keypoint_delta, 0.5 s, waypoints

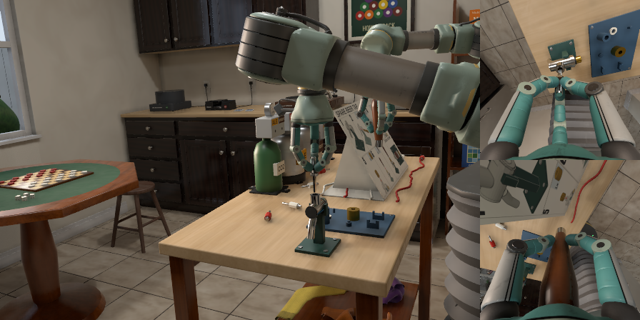R 378 198 1209, 0 100 0, 80 0 -60, 20, tips 0 -17 145, 16 9 145, -16 9 145. L 145 216 904, 0 100 0, 24 0 97, 4, tips 0 9 146, 9 -5 146, -9 -5 146. Base. Camera 411, -1 21 98, 100 7 0

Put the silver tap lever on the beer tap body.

R500500500512499490488499508t501507496i485491491m509498497 L500507499498499496500499505t500487493i483510489m517510489 B500501500
